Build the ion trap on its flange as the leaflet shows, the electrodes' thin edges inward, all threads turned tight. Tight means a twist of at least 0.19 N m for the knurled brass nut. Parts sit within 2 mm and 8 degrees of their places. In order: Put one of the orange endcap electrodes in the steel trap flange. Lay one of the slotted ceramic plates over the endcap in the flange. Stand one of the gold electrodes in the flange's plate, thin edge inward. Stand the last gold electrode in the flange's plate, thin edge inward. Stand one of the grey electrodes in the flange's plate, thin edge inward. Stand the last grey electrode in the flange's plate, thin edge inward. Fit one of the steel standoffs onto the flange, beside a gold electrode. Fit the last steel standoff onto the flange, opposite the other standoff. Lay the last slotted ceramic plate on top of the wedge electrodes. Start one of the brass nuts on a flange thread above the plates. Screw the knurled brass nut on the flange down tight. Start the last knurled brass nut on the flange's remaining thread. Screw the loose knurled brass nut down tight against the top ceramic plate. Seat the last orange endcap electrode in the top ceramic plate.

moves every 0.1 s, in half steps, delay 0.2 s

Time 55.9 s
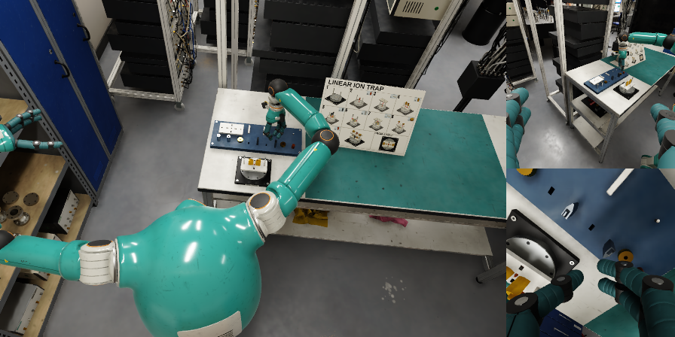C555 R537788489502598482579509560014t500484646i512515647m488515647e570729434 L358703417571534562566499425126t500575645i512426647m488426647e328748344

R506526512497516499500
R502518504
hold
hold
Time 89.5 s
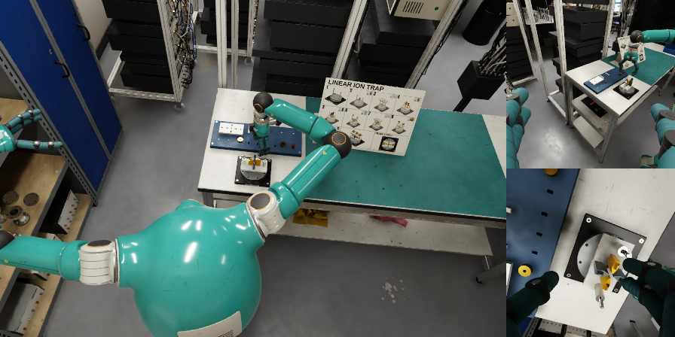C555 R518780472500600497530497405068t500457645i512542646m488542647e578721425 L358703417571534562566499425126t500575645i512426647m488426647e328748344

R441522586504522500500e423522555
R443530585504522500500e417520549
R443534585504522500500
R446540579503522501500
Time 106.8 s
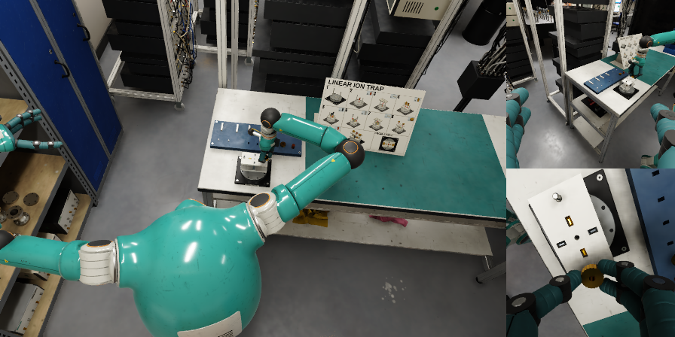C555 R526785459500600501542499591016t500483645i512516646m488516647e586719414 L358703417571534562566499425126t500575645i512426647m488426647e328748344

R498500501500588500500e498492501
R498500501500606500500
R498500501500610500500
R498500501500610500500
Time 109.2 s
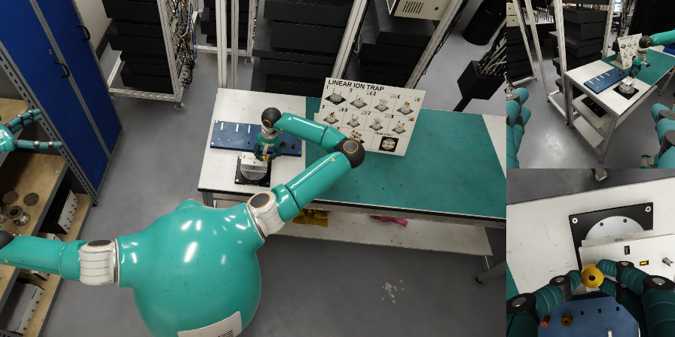C555 R527785459500600501403500525016t500483645i512516646m488516647e586717414 L358703417571534562566499425126t500575645i512426647m488426647e328748344

hold
R500500500t500506498i500496498m500495498
R500500500500490500500t500502499i500498499m500498499
R498500501500452500500t500499500i500501500m500501500
R498500501500414500500t500498500i500502500m500502500
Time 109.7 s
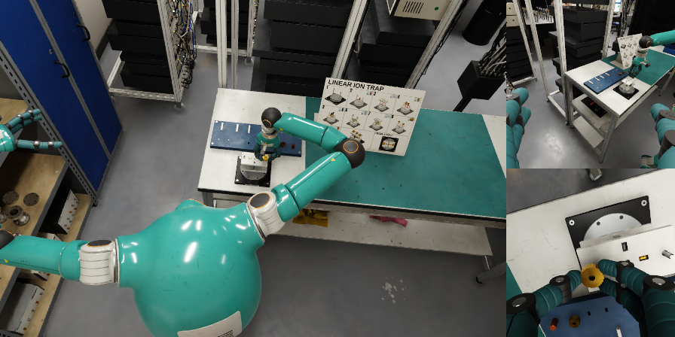C555 R527785459500600501404500529016t500483645i512516646m488516647e586717414 L358703417571534562566499425126t500575645i512426647m488426647e328748344

R500500500499394498500t500497500i500503500m500503500e497496504
R501500502499390498500t500498500m500503500
R499500503500392500500
R498500501500390500500i500502500m500502500
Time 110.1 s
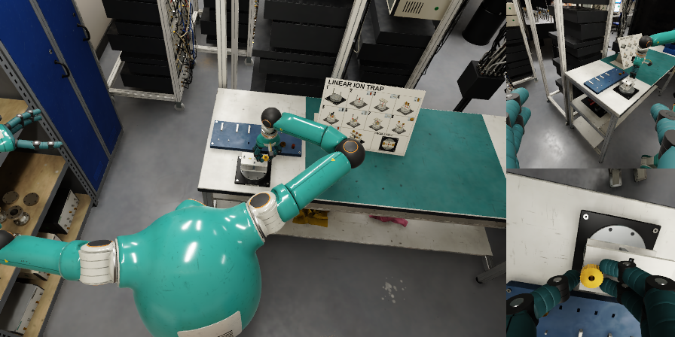C555 R527785459500600501403500475021t500480645i512518646m488518647e586717414 L358703417571534562566499425126t500575645i512426647m488426647e328748344

R500500500500390500500i500501500
R500500500500392500500
R498500501500392500500
R497500499499390498500
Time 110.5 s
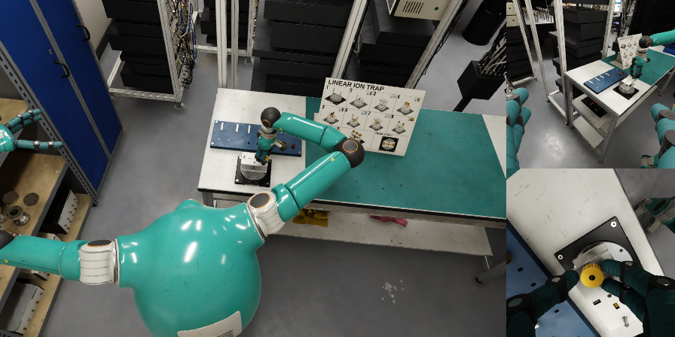C555 R526785459500600501453501412024t500479645i512520646m488520647e586718415 L358703417571534562566499425126t500575645i512426647m488426647e328748344

R497500499499390498500
R497500499498390501500e498494501
R500500500498390501500
R500498500500390500500
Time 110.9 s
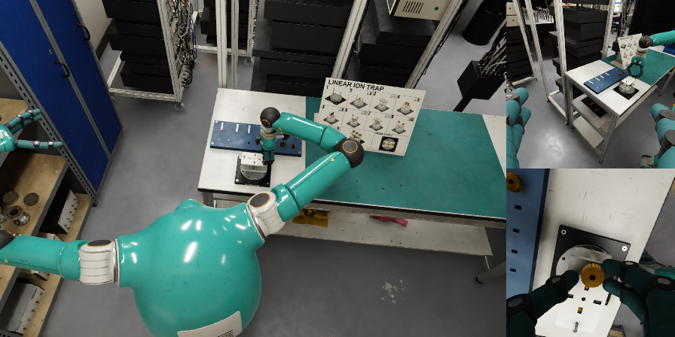C555 R526785459501600501532501405024t500479645i512520646m488520647e585719415 L358703417571534562566499425126t500575645i512426647m488426647e328748344

R499502498500390500500
R499500498500390500500
R499500498500392500500
R499500498500392500500
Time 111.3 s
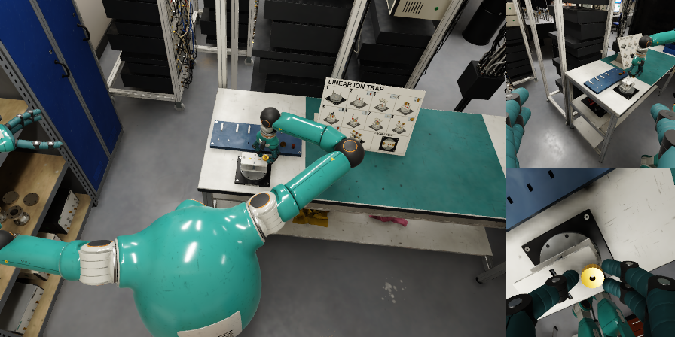C555 R526785459500600501592500460024t500479645i512520646m488520647e585718415 L358703417571534562566499425126t500575645i512426647m488426647e328748344

R502500499500392500500
R502500499499390498500
R502500499499390498500
R502500499498390501500
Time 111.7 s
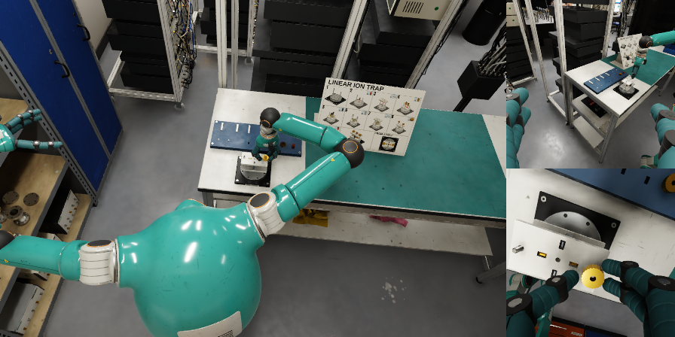C555 R526785459500600501592500539024t500479645i512520646m488520647e586718415 L358703417571534562566499425126t500575645i512426647m488426647e328748344

R502500499498392501500e501494497
R500500500500390500500
R500500500500390500500
R502500499500392500500
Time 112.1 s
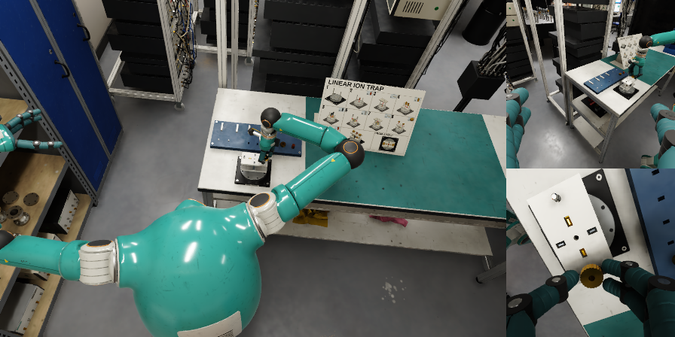C555 R526785459500600501534499594024t500479645i512520646m488520647e586718414 L358703417571534562566499425126t500575645i512426647m488426647e328748344

R503500501500392500500
R503500501500398500500
R500500500499436498500
R500500500500478500500
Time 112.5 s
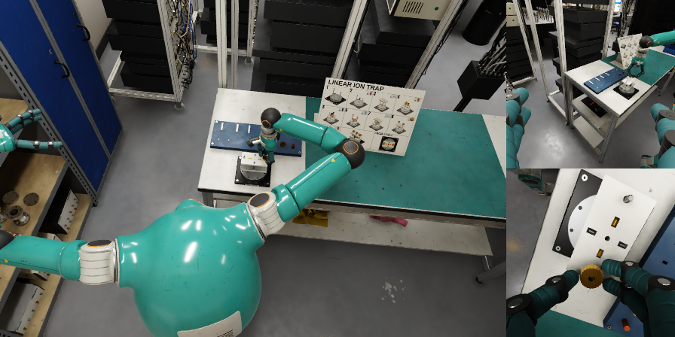C555 R526785459500600501454499589024t500479645i512520646m488520647e586719414 L358703417571534562566499425126t500575645i512426647m488426647e328748344

R500500500500496500500
R500500500
hold
Rt500504500i500496500m500496500
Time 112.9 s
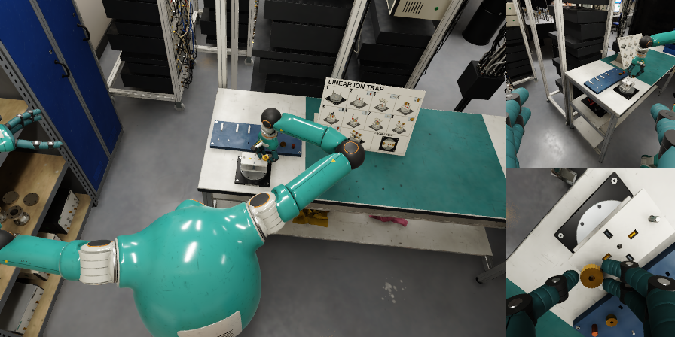C555 R527785459500600501430499572024t500479645i512520646m488520647e586719414 L358703417571534562566499425126t500575645i512426647m488426647e328748344

R500500500500502500500t500505500m500495500
Ri500496500m500495500
R500500500500502500500t500501500i500500499m500499500
R500500500500510500500t500504498i500498499m500498499
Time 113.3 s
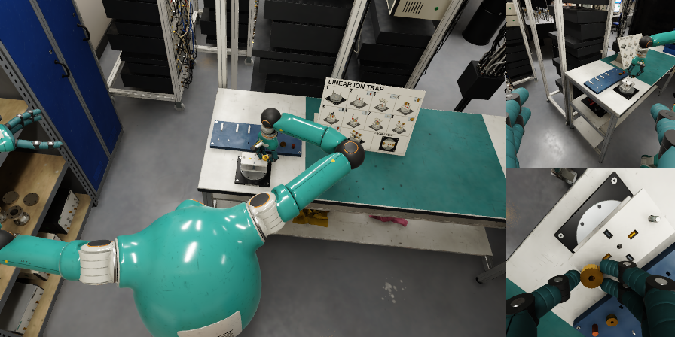C555 R527785459500600501431500572019t500481646i512517646m488517647e586719414 L358703417571534562566499425126t500575645i512426647m488426647e328748344

R500500500500548500500t500507497i500496498m500495498
R497500499500588500500t500508497i500495499
R497500499500606500500i500495499
R498500501501608502500t500505499i500496500m500496499e499490498
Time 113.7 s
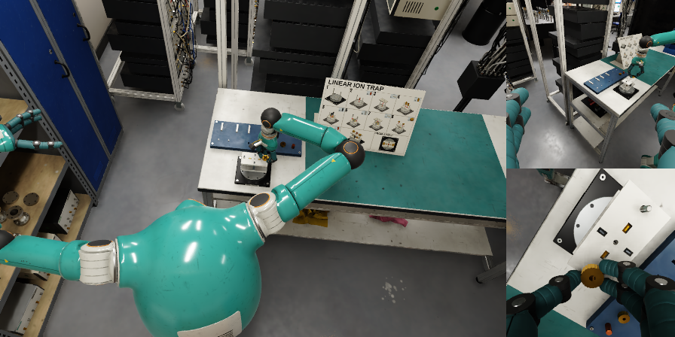C555 R527786459500600501451500587017t500482645i512517646m488516646e586719414 L358703417571534562566499425126t500575645i512426647m488426647e328748344

R498500501503610501500i500497499
R498498501502610499500t500505498
R498500501500610500500
R498500501500610500500
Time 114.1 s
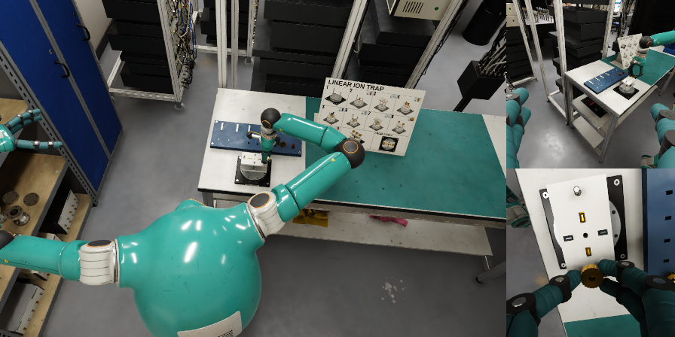C555 R526785459500600501530499595017t500482645i512516646m488516646e586718414 L358703416571534562566499425126t500575645i512426647m488426647e328748344

R498500501500610500500
R499500503500610500500
R501498502500610500500
R501498502502608499500
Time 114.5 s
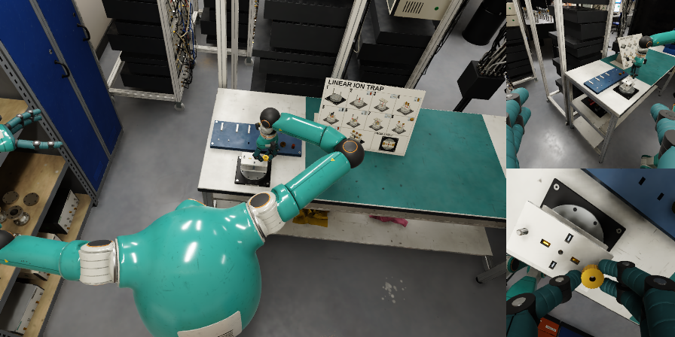C555 R526786459500600501590499543017t500483645i512516646m488517647e586718415 L358703417571534562566499425126t500575645i512426647m488426647e328748344

R501500502502610499500
R500500500501610502500
R501498502501610502500e499492498
R501498502500610500500
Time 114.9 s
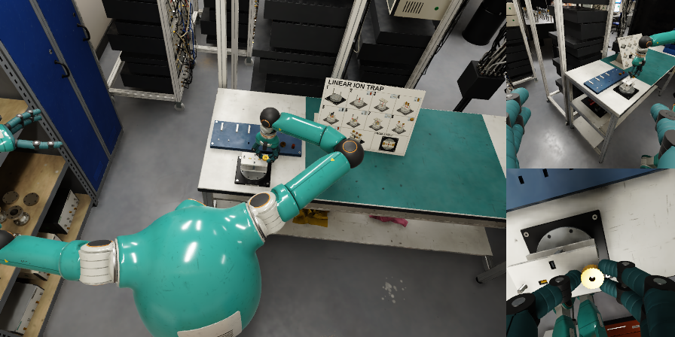C555 R526786459500600501593500462017t500482645i512516646m488517647e585719415 L358703417571534562566499425126t500575645i512426647m488426647e328748344

R500500500500610500500
R500500500502610499500
R500498500502610499500
R500498500500610500500
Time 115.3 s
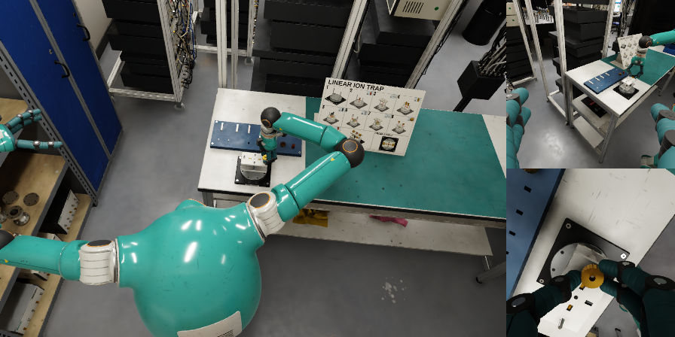C555 R526786459500600501535501406017t500482645i512516646m488517647e585718415 L358703417571534562566499425126t500575645i512426647m488426647e328748344

R500500500500610500500
R500500500500608500500
R500498500501610502500
R500498500501610502500t500506498i500496499m500495498e501492497
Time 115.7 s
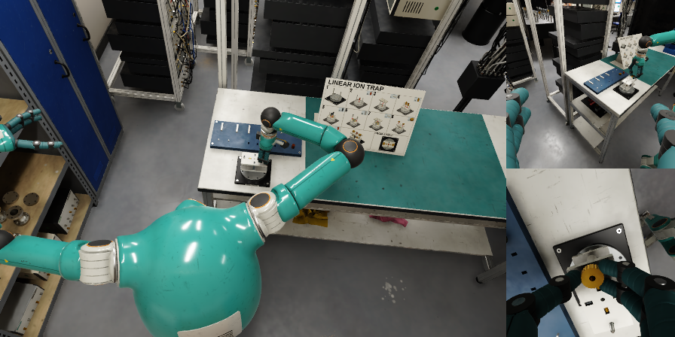C555 R527786459501600501455501411017t500482645i512516646m488517647e585718415 L358703417571534562566499425126t500575645i512426647m488426647e328748344

R499498498502610499500i500495499m500494498
R499498498502610499500t500507498
R500498500500610500500
R500500500500602500500
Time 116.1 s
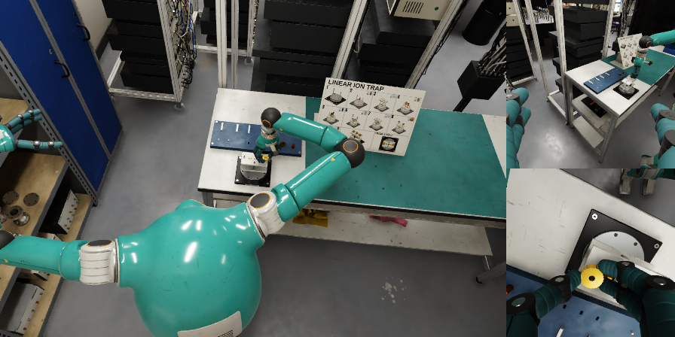C555 R527786459501600501404501472016t500482645i512516646m488516646e586717414 L358703417571534562566498425126t500575645i512426647m488426647e328748344

R500500500500564500500t500506499i500497499m500496499
hold
Rt500506498
hold
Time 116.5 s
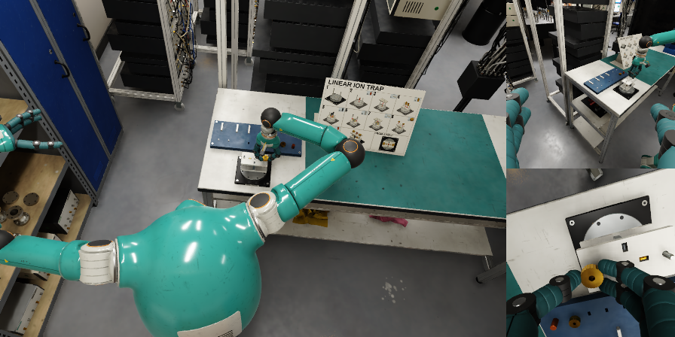C555 R527786459500600501405500531017t500482646i512516646m488516646e586717414 L358703417571534562566499425126t500575645i512426647m488426647e328748344

Rt500504498m500497499
Rt500501500i500499500m500499500
R500500500500492500500t500499500i500501500m500501500
R501502502500454500500t500498500i500502500m500502500
R501502502500412500500t500497500i500504500m500504500
R498500501500394500500t500497500
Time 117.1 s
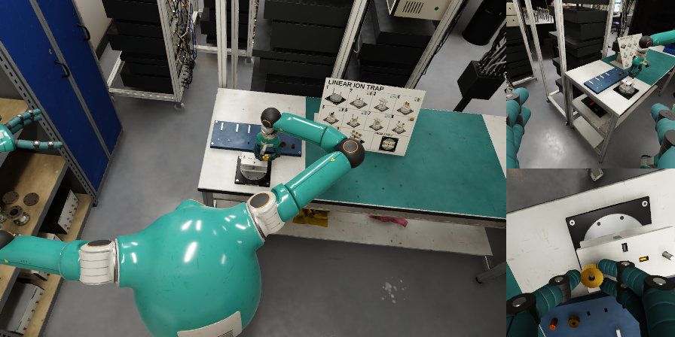C555 R527786459500600501403500524019t500481646i512517647m488517647e586717414 L358703417571534562566499425126t500575645i512426647m488426647e328748344

R498500501500390500500e498496501
R500500500500390500500
R499500503500390500500
R498504501497390499500
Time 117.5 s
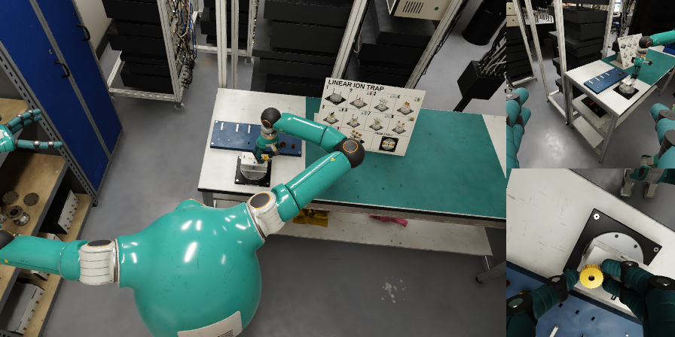C555 R526785459500600501415501448025t500478646i512520647m488520647e586717414 L358703416571534562566499425126t500575645i512426647m488426647e328748344

R498500501499390498500t500501500
R498498501500392500500
R499500498500392500500
R499500498500390500500
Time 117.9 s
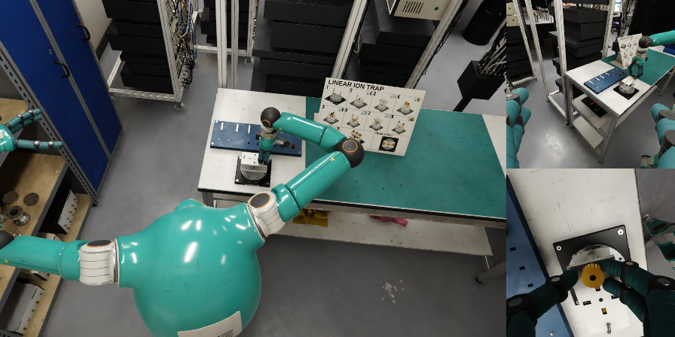C555 R526786460500600501480501402025t500478646i512520647m488520647e585718415 L358703417571534562566498425126t500575645i512426647m488426647e328748344

R499500498500388500500e496496502
R497500499500390500500
R498500501500392500500
R500498500500390500500
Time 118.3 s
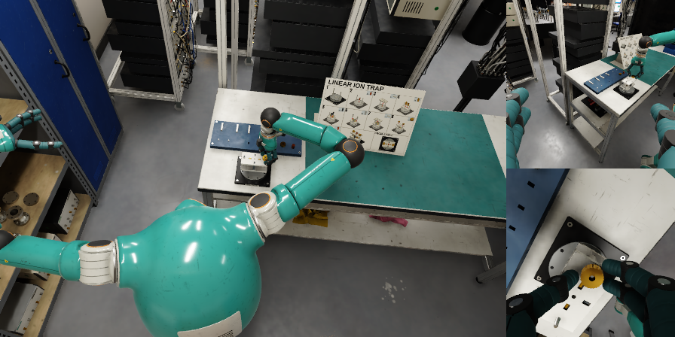C555 R526786459500600501559501419025t500479646i512520647m488520647e585718415 L358703417571534562566498425126t500575645i512426647m488426647e328748344

R501500497499390498500
R499500498499392498500
R499500498498390501500
R502500499498390501500
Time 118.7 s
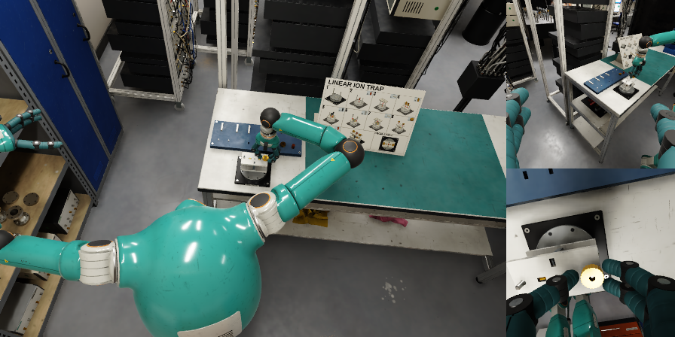C555 R526786459501600501599500488025t500479646i512520647m488520647e585718415 L358703417571534562566499425126t500575645i512426647m488426647e328748344

R502500499500390500500
R502500499500390500500e501494497
R502500499500390500500
R500500500500390500500
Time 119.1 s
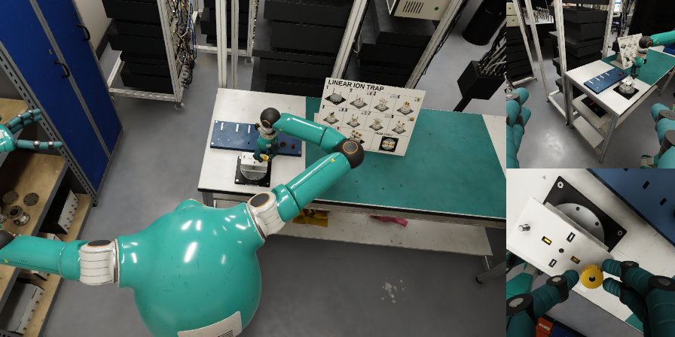C555 R526786459500600501576499565025t500479646i512520647m488520647e586719415 L358703417571534562566499425126t500575645i512426647m488426647e328748344

R502502499499390498500
R502500499500392500500
R500498500498392501500
R500500500500390500500
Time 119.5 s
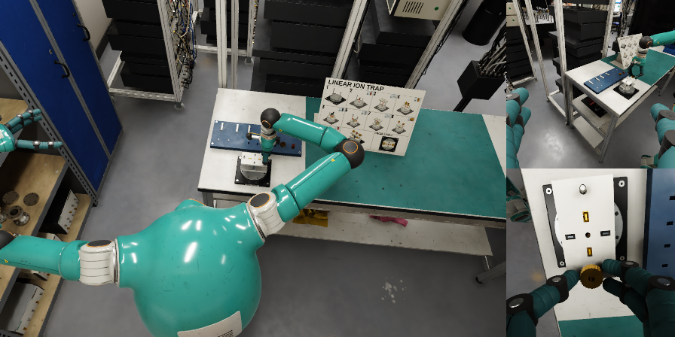C555 R526786459501600501503499600025t500479646i512520647m488520647e586719415 L358703417571534562566498425126t500575645i512426647m488426647e328748344

R501500502500398500500
R503500501499436498500
R500500500499476498500
R500500500500496500500
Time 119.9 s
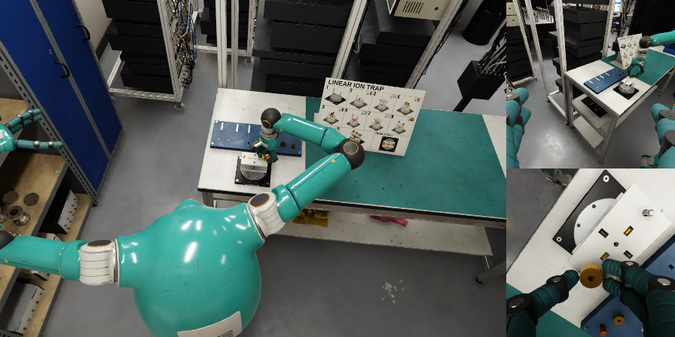C555 R526786459500600501434499575025t500479646i512520647m488520647e586719414 L358703417571534562566499425126t500575645i512426647m488426647e328748344

R500500500
Rt500505500i500496500m500495500
R500500500500502500500t500506500i500495500m500494500
Ri500495500
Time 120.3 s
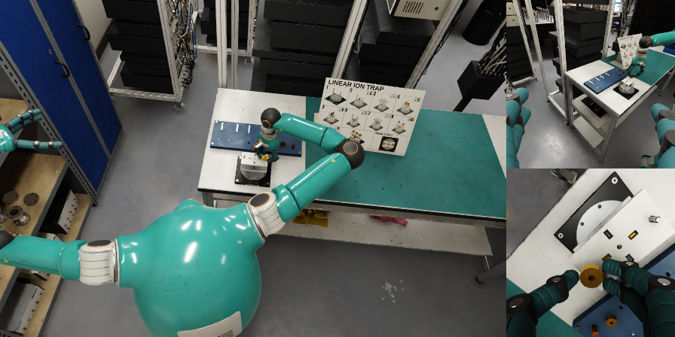C555 R527786459500600501430500572024t500479646i512520647m488520647e586719414 L358703417571534562566499425126t500575645i512426647m488426647e328748344

R500500500500502500500t500502499i500499500m500499500
R500500500500510500500t500505497i500498498m500497498
R500500500500548500500t500509496i500495498m500495497e496494502
R498500501500588500500m500494497
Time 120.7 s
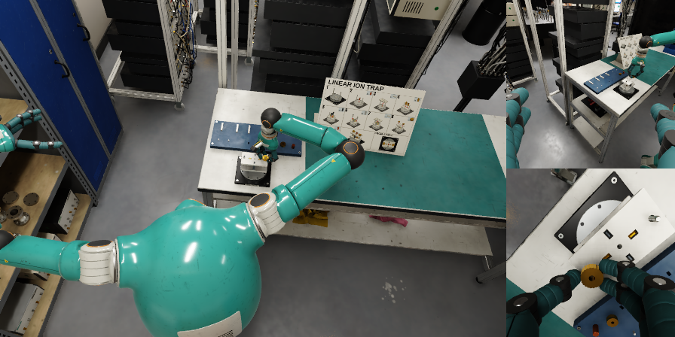C555 R527786459500600501432500573018t500482646i512517647m488517647e586719414 L358703417571534562566499425126t500575645i512426647m488426647e328748344

R497498499501606502500t500509497i500494498m500494498
R497500499503608501500
R498500501502610499500
R498498501500610500500
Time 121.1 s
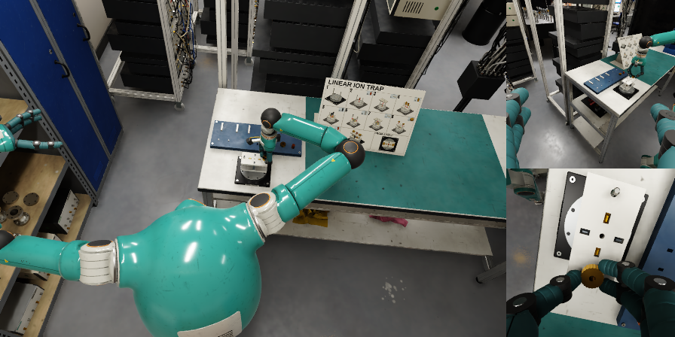C555 R526786458500600501489499599016t500483645i512516646m488516646e586718414 L358703417571534562566499425126t500575645i512426647m488426647e328748344

R498498501500610500500
R499500503500610500500
R499500503500610500500e500494500
R499498503502610499500
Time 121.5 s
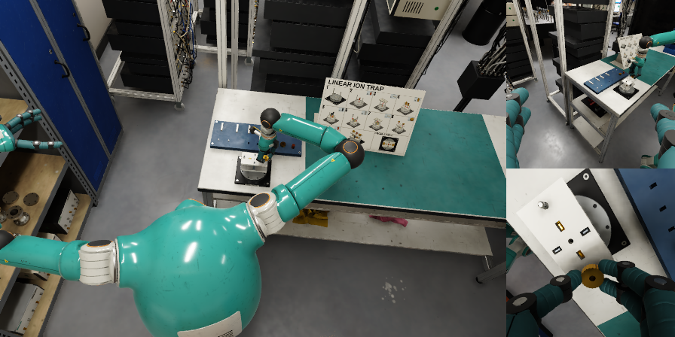C555 R526786459500600501566499575016t500483645i512516646m488516646e586719415 L358703417571534562566499425126t500575645i512426647m488426647e328748344

R499498503502610499500
R499498503501610502500
R501498502501610502500
R501498502502610499500
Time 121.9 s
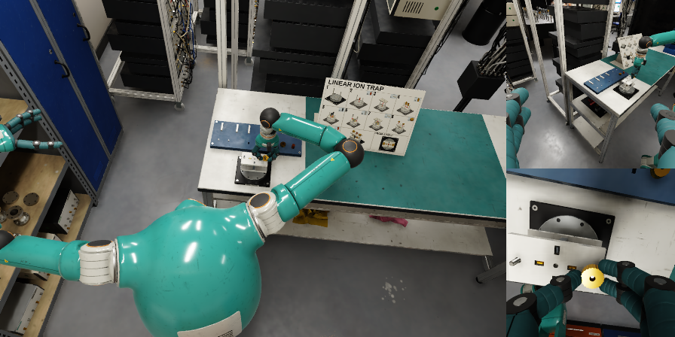C555 R526786459500600501600500503016t500483645i512516646m488516646e585718415 L358703417571534562566499425126t500575645i512426647m488426647e328748344

R501500502502610499500
R501500502500608500500
R501498502500608500500
R501498502500610500500e496492502
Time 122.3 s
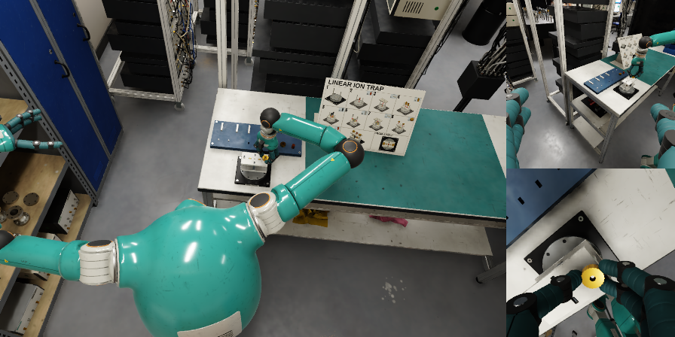C555 R526786459500600501570501428016t500483645i512517646m488516646e586719415 L358703417571534562566499425126t500575645i512426647m488426647e328748344

R502498499500610500500
R502498499500610500500
R502500499500610500500
R502498499502610499500
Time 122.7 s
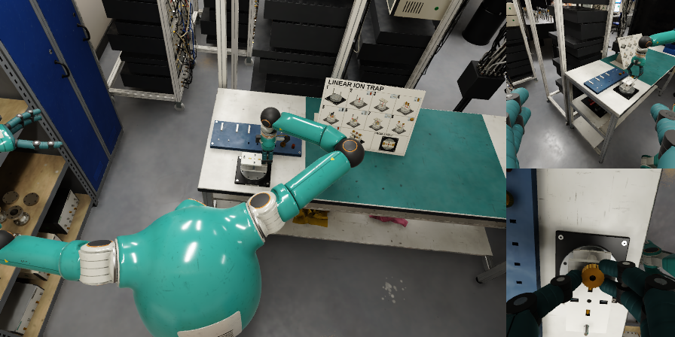C555 R526786459500600501495501400016t500483645i512517646m488516646e585718415 L358703417571534562566499425126t500575645i512426647m488426647e328748344

R501498497502610499500
R499498498501610502500
R499498498501608502500
R499498498500610500500
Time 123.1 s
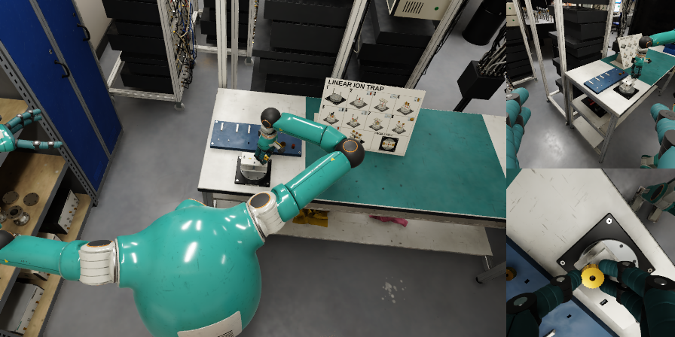C555 R527786459501600501423501436016t500483645i512517646m488516646e585718415 L358703417571534562566499425126t500575645i512426647m488426647e328748344

R499498498500610500500
R499498498500602500500
R499498498500564500500
R498498501500522500500
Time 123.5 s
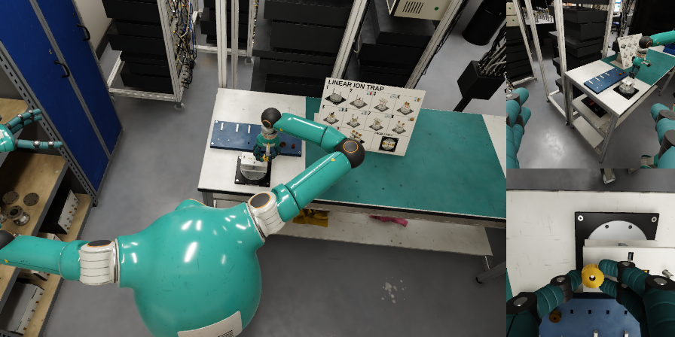C555 R527786459500600501401500512016t500483645i512517646m488516646e586718414 L358703417571534562566499425126t500575645i512426647m488426647e328748344

R498498501
hold
Rt500506498i500496499m500495499
Rt500502499i500499499m500498499
R498498501500492500500t500499500i500501500m500501500
R500500500500454500500t500498500i500502500m500503500
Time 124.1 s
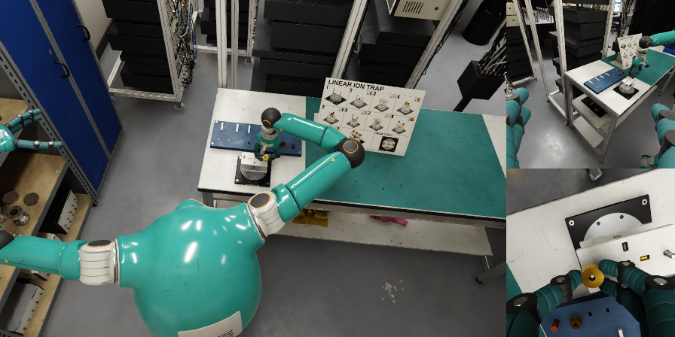C555 R527786459500600501405500530016t500483645i512517646m488516646e586718414 L358703417571534562566499425126t500575645i512426647m488426647e328748344

R500500500500412500500t500498500i500503500m500504500e498494501
R501500502500394500500m500503500
R499500503500390500500i500501500
R500500500500390500500
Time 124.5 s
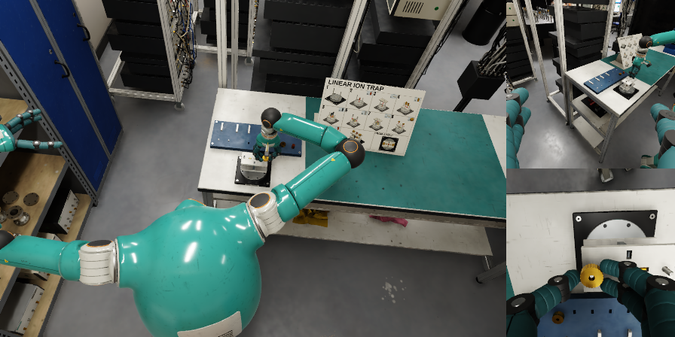C555 R527786459500600501400500497021t500480646i512518646m488518646e586717414 L358703417571534562566499425126t500575645i512426647m488426647e328748344

R500500500499390498500t500499500
R500500500499392498500
R498500501500390500500i500501500
R498500501500390500500m500501500
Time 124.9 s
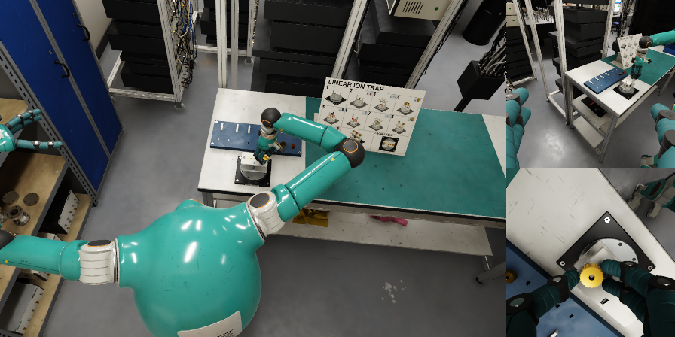C555 R527786459500600501435501424023t500479646i512520646m488520646e586718415 L358703417571534562566499425126t500575645i512426647m488426647e328748344

R498500501500390500500
R498500501499390498500e497496504
R499500498499392498500
R499500498498392501500
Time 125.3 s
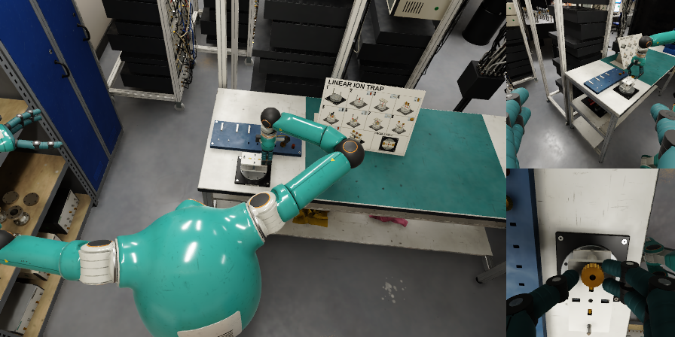C555 R526786459500600501512501401024t500479646i512520646m488520646e586718415 L358703417571534562566499425126t500575645i512426647m488426647e328748344

R499500498498390501500
R499500498500390500500
R499500498500390500500
R500500500500390500500
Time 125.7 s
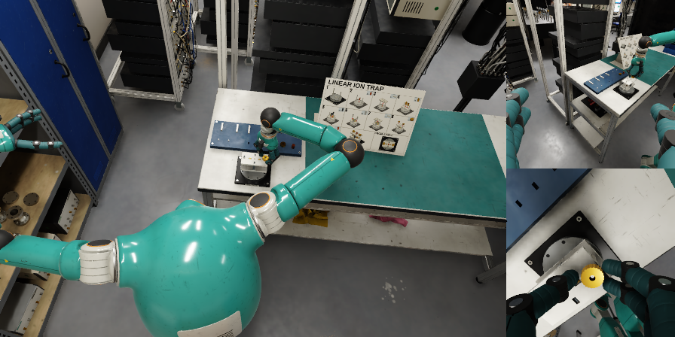C555 R526786459500600501581500441025t500479646i512520646m488521646e585718415 L358703417571534562566499425126t500575645i512426647m488426647e328748344

R500500500500390500500
R501500497499390498500
R501500497499390498500
R500500500498390501500e501492497
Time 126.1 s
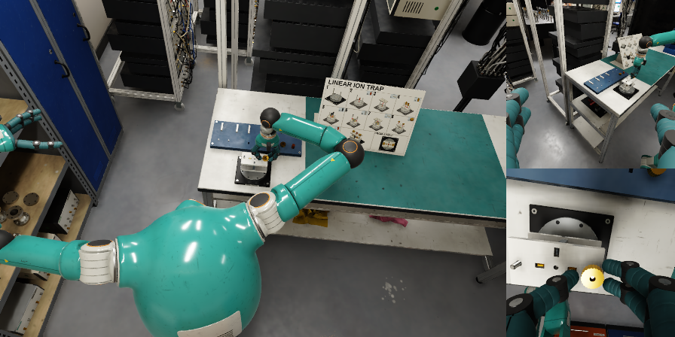C555 R526786459500600501598500519025t500479646i512520646m488521646e586719415 L358703417571534562566499425126t500575645i512426647m488426647e328748344

R502500499498392501500
R502498499500390500500
R502504499500390500500
R501500502500390500500
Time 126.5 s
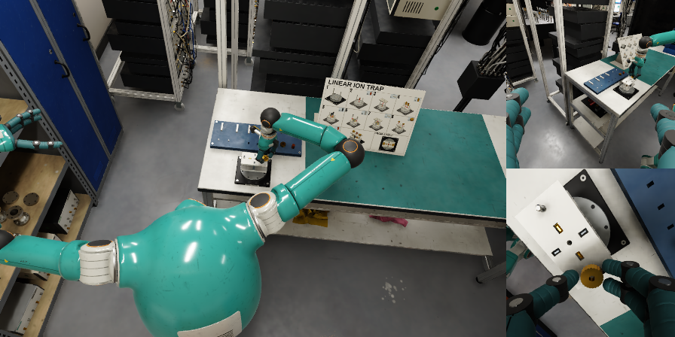C555 R526785459500600501552499585025t500479646i512520646m488521646e586718414 L358703416571534562566499425126t500575645i512426647m488426647e328747344

R500498500500390500500
R502500499499390498500
R503500501499398498500
R501500502498438501500
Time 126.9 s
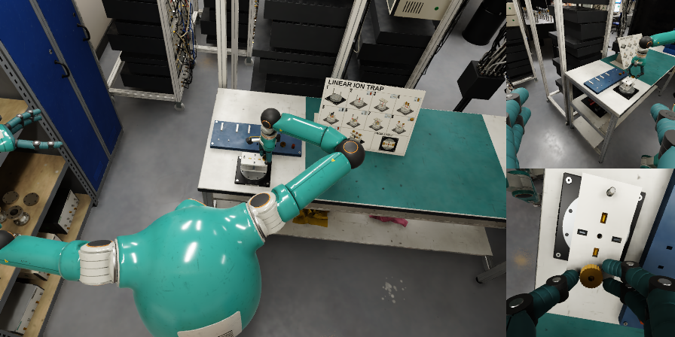C555 R526786459500600501472499596025t500479646i512520646m488521646e586718414 L358703417571534562566498425126t500575645i512426647m488426647e328748344

R500500500498478501500
R500500500500496500500
hold
Rt500505499i500497500m500496500
